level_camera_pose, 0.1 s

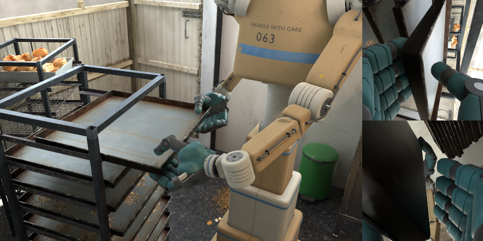R 92 561 1150, -35 1 -94, 50 85 -18, 48, tips 0 -42 180, 43 32 184, 14 32 184, -14 32 184, -43 32 184. L -52 546 833, -74 29 61, -23 -96 18, 31, tips 0 28 180, 43 -29 184, 14 -29 184, -14 -29 184, -43 -29 184. Camera 1594, 0 44 90, 100 0 0
R523640538465501406550585482048t500500500i500500500m500500500r500500500l500500500 L487636458426529561477404518031t500500500i500500500m500500500r500500500l500500500

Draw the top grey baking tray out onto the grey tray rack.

R523640538465501406550585482046t500504500i500501500m500502500r500501500l500501500 L486637458426529561477404519027t500495500
